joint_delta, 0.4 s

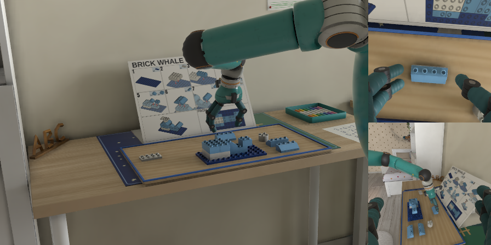R joints 27 58 6 134 107 -46 61, 397 -116 1121, 33 94 -12, 94 -32 6, 126, tips 0 -75 146, 12 74 147, -12 74 147. L joints 73 60 -67 95 -115 68 -39, 563 240 804, 29 -2 -96, -6 -100 0, 72, tips 0 45 146, 12 -44 147, -12 -44 147. Torso joints 455. Base. Camera -735 942 1228, 89 -38 -27, -41 -91 -5

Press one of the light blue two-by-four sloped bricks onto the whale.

R500500500500500500499500 L499497498491501494482501i500500500m500500500 B500500500
